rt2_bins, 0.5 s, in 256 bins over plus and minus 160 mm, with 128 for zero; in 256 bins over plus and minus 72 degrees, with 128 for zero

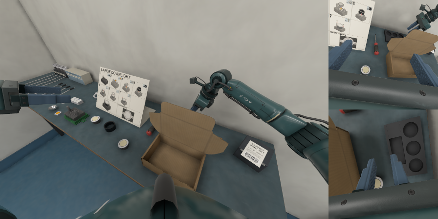R 548 -140 983, 17 33 -93, 88 -47 0, 28. L 393 303 1187, 63 -63 -44, -63 -76 18, 110. Base. Head 0 41. Camera 113 0 1375, 75 0 -66, 0 -100 0

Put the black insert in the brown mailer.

0 170 107 56 126 129 128 190 128 128 128 128 128 128 0 128 128 128 128 128
